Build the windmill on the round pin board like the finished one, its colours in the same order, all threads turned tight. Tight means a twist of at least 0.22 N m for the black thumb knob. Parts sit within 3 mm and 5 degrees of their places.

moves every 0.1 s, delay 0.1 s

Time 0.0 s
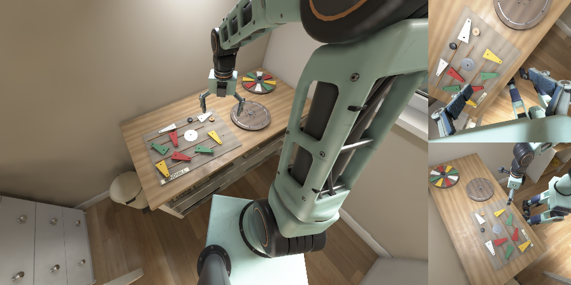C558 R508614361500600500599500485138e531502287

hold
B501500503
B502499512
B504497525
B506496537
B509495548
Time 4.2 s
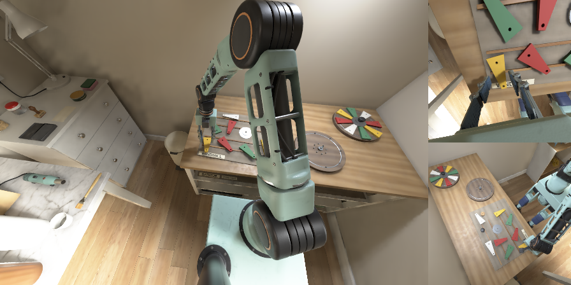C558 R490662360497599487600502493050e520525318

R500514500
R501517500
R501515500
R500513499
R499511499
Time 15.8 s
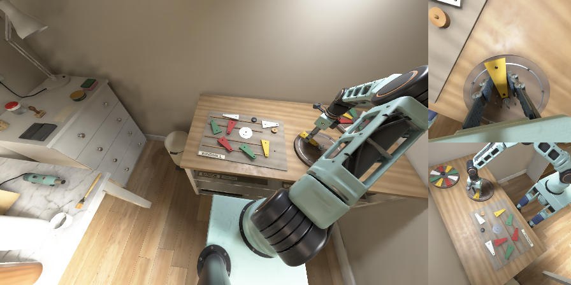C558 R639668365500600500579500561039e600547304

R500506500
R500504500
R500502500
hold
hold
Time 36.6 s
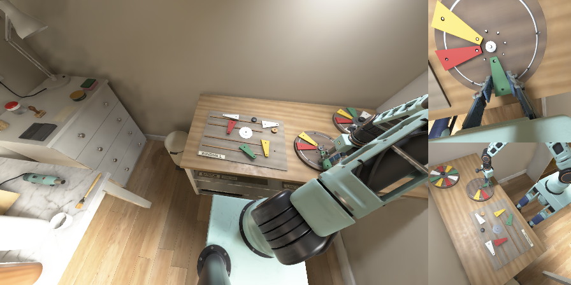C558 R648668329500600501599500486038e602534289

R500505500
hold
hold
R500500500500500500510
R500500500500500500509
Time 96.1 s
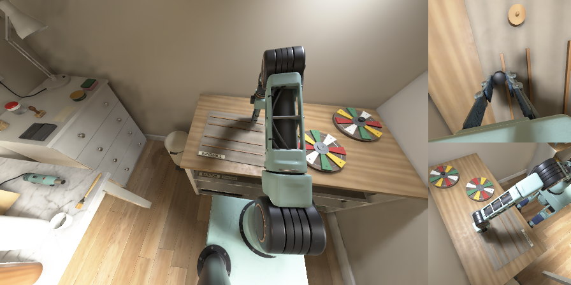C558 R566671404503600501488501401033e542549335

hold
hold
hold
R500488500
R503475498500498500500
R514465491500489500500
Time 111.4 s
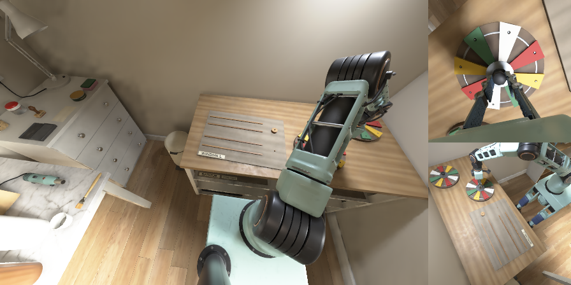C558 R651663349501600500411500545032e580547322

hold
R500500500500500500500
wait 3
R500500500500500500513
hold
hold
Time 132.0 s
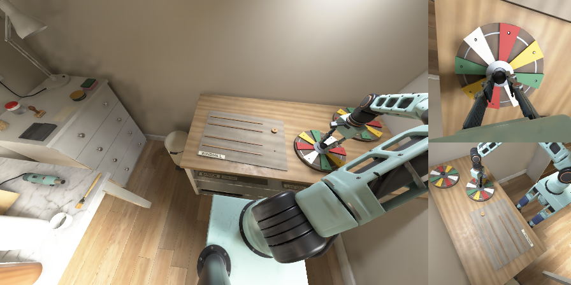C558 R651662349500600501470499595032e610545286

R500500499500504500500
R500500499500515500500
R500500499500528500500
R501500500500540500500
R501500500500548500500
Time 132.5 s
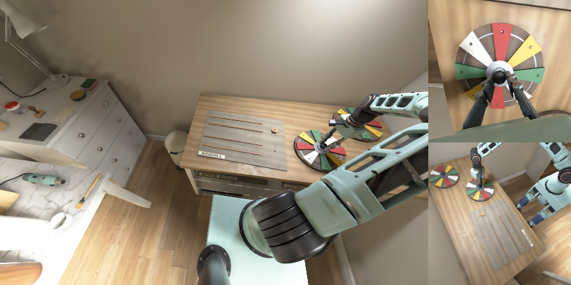C558 R651662349500600501491499600032e609544287

R501500500500553500500
R501500500500557499500
R502500500500557499500
R502500500500557499500
R502500500500557499500
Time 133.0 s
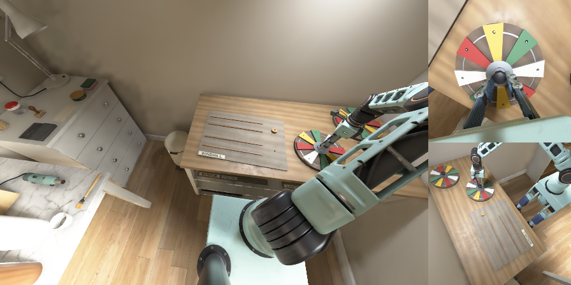C558 R651662349500600501579499562032e604541294

R503500500500557499500
R503500500500556499500
R503500500499557499500
R503499499499557499500
R503499499500556499500
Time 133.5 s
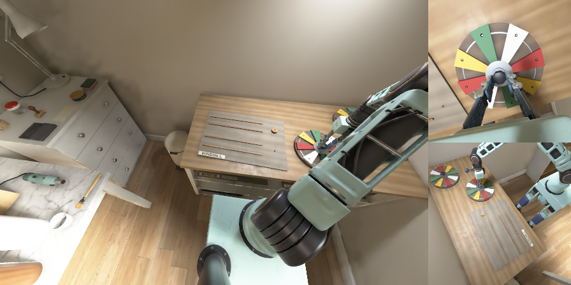C558 R651662348500600500592500461032e597539302

R503499499500557499500
R503499499500557499500
R502499499499556500500
R502499499499555500500
R501499499499551499500
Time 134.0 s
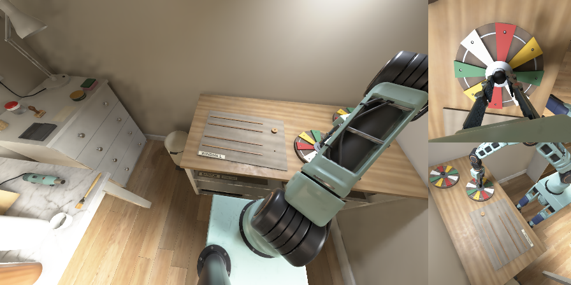C558 R651662348500600499512499401032e591541309

R501499499499546499500
R501499499499540499500
R501499499499533499500
R501499499499527500500
R501499499499524500500
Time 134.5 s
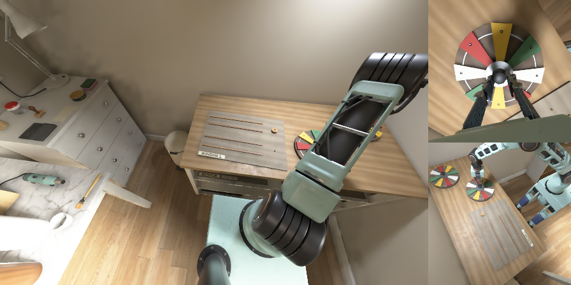C558 R651662348499600500436499423032e587542314

R500499499499523500500
R500499499499522500500
R500499499500522500500
R500499499500521500500
R500499499499516500500
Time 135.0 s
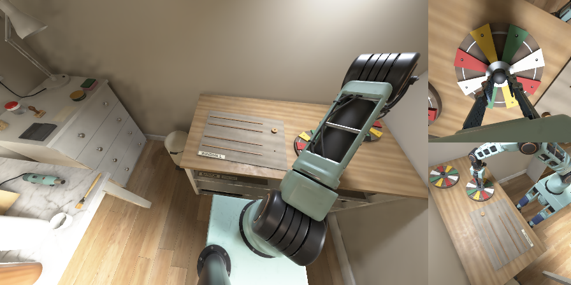C558 R651662348499600500410499456032e585544316

R499499500499510500500
R499499500500507500500
R500499500500507500500
R500499500500507500500
R499499500500507500500
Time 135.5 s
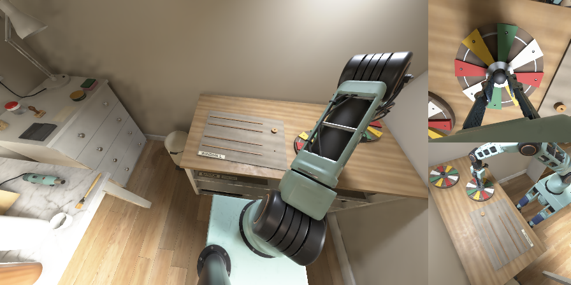C558 R651662348499600500403499475033e583544318

hold
hold
hold
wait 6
R500499500500501500520
hold
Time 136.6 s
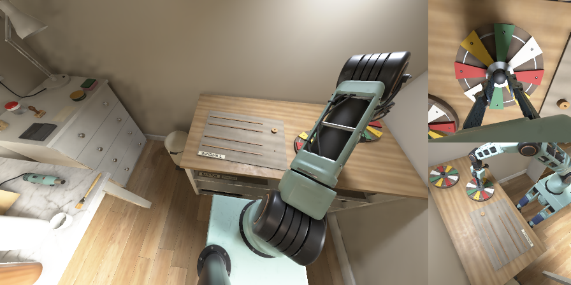C558 R651662348499600500402499480032e583544318

hold
hold
hold
hold
R500497500
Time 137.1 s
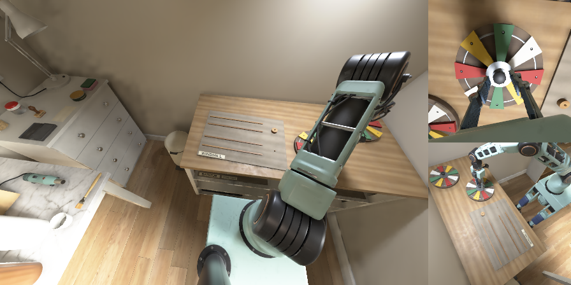C558 R651662348499600500402499481052e583544318

R499486500
R498473499500498500540
R496461497500492500540
R493458493500485500540
R490465490500477500535
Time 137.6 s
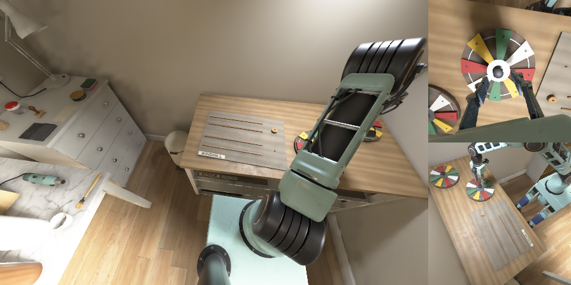C558 R650649347500600500404500473066e580538316

R487475488500471500500
R486483488499469500500
R487487489499469500500
R487489489500470500500
R489491489500474501500
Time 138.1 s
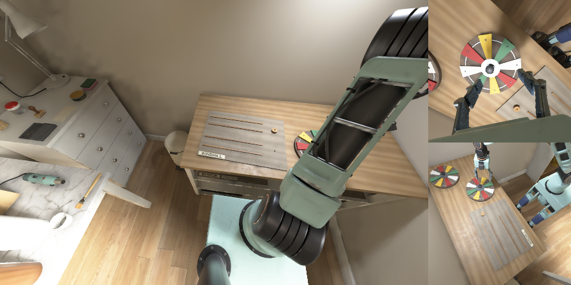C558 R643637341501600500432500427095e575524307

R491493492500480501500
R494495496499487500500
R497498498499494500500
hold
hold
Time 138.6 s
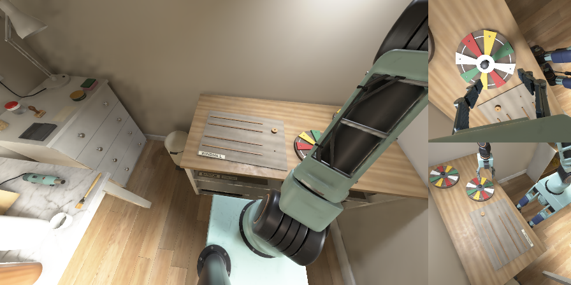C558 R639635339500600499454500411095e573519302

hold
hold
hold
hold
hold
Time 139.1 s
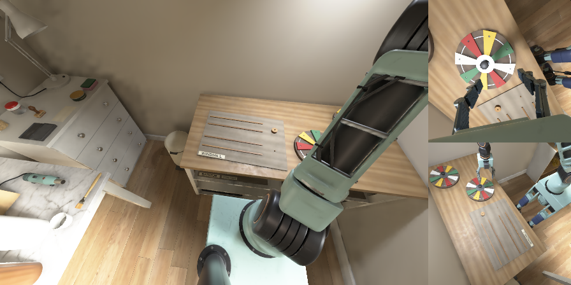C558 R639635339500600499453499411095e573519302

hold
hold
hold
hold
hold
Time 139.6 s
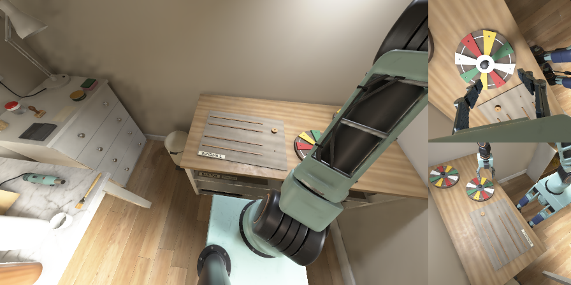C558 R639635339500600499453499411095e573519302

done
